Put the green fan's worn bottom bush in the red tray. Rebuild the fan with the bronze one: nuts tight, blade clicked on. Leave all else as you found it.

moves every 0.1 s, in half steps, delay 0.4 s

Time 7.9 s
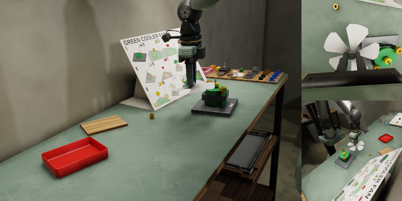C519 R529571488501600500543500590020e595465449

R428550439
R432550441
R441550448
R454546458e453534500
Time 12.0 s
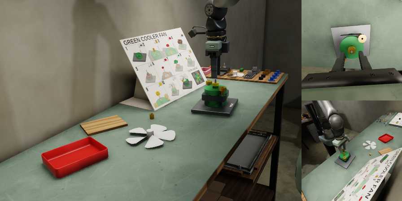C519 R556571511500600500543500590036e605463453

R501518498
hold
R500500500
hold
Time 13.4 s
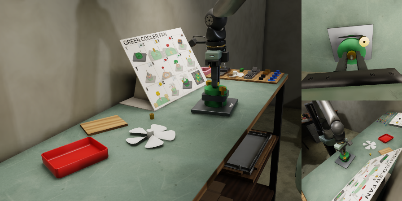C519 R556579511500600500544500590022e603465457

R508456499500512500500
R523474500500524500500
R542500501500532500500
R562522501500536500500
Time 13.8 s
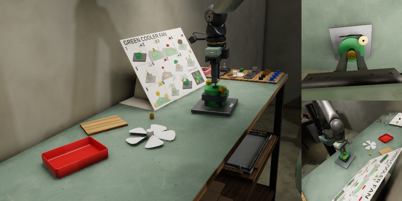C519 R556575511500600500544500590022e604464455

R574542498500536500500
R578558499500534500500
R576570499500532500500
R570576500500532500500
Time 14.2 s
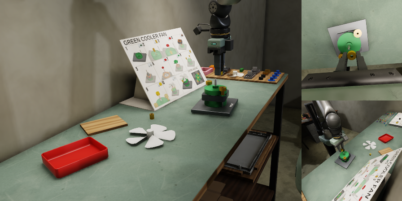C519 R561569511500600500558500582022e607462450

R556578499500534500500
R536578499500532500500e491522548
R518566499501522498500e491522546
R508546499e490516533
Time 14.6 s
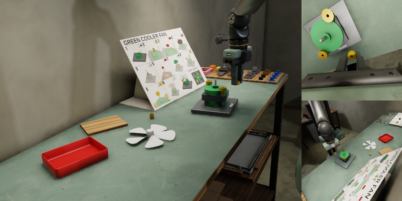C519 R578582511500600500577500564022e610462452

R502524501500502500500e491510518
R499508502
hold
hold
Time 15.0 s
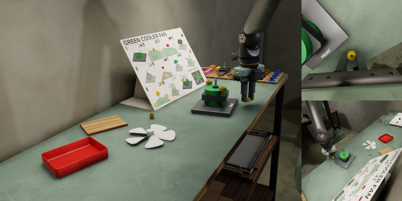C519 R587598511500600500589500545022e608467461

R500500500500500500513
hold
hold
hold
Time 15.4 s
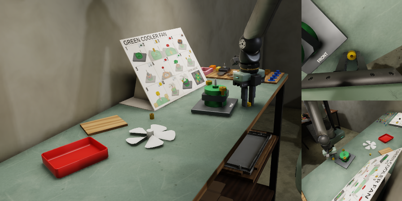C519 R587601511500600500590500544022e607468464

R500498500
R500482500
R497460500500504500500
R490436503500514500500
R477420508500524500500
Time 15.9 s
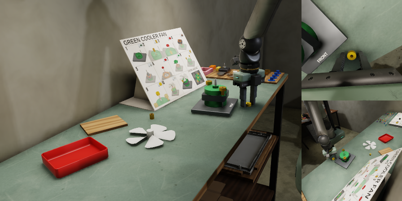C519 R587601511500600500590500544035e607468464

R455420514500530500500
R436428522500534500500
R418444529500536500500
R410460530500538500500
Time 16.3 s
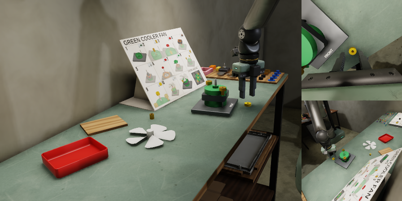C519 R585590512500600500593500537035e609465458

R407480530500538500500
R416494529500538500500
R436506522500538500500
R459512514499534502500
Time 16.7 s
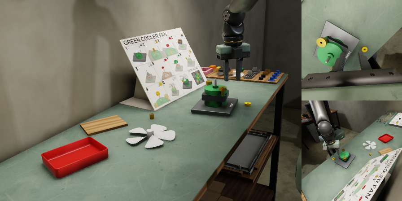C519 R570576517500600500599500511035e607463452

R481508506500520503500
R495504504502506501500
hold
R500500500500500500500
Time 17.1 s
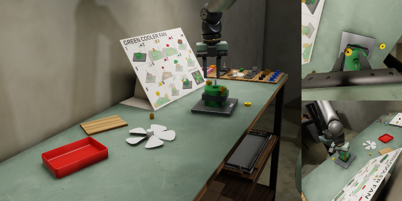C519 R554575522501600500598499482035e597468458

hold
R501502498500500500497
R500512500
R500520500
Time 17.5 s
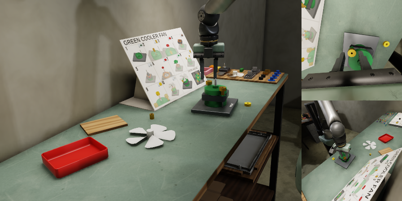C519 R552576523500600500597500477035e595469459

R500522500
R500518500
R500510500
R500504500
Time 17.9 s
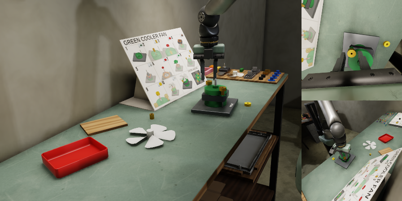C519 R552577523500600500597500476032e595469459

hold
hold
R500500500500500500467
hold
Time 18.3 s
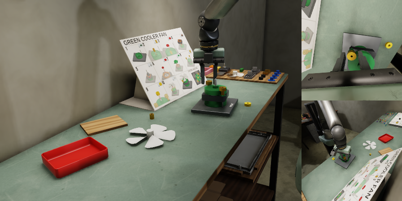C519 R552581522500600500597500477032e594470461

hold
hold
R500500500500492500500
R500500500500454500500
R500500500500414500500
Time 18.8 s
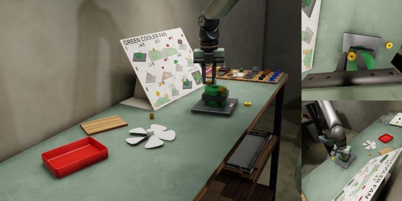C519 R552581522500600500597500477023e594470461

R500500500500396500500
R500500500500392500500
R500498500500392500500
R500498500500394500500e524502518
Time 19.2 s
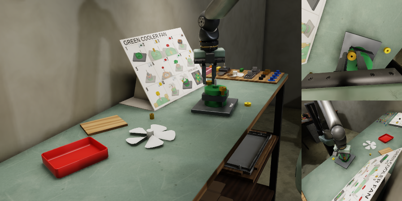C519 R552581522500600500600500501022e594470461

R500498500500394500500
R500500500500394500500
R500498500500392500500
R500498500500392500500
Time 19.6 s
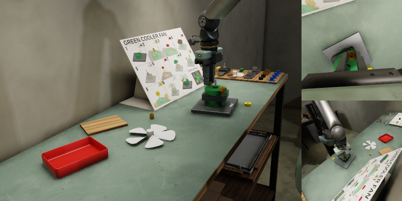C519 R552581522500600500568500574022e598470464

R498498499500392500500
R498500499500394500500
R498498499500394500500
R498498499500392500500
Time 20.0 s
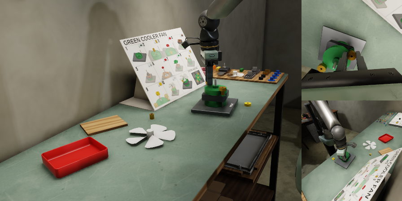C519 R553581523500600500492500600022e603471468

R498498499500392500500
R498500499500392500500e529510524
R498498499500394500500
R500498497499400502500
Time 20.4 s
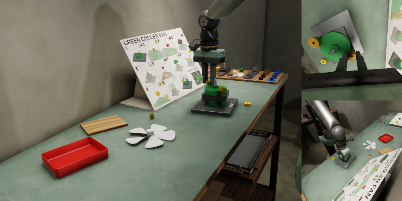C519 R552581523500600500422500562022e608472471

R500498497499438502500
hold
R500498497498498499500
hold
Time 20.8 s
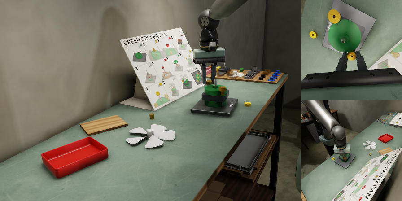C519 R552581523500600501401500486022e614474476

hold
R501500498500546500511
R501500498500592500500
R498500499500608500500
R500500500500608500500
